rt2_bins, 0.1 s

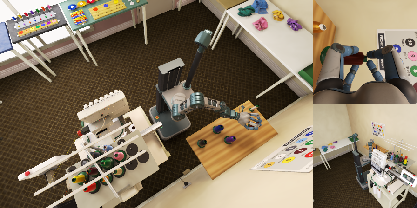R 569 361 226, 72 69 -4, 51 -49 71, 37, tips 0 -36 157, 20 0 151, 0 20 151, -38 0 157. Base. Camera 480 -475 1338, -33 18 -93, 45 89 1

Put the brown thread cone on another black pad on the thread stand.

0 128 128 134 128 128 128 220 128 128 128 128 128 128 128 128 128 128 128 128 128 128 128
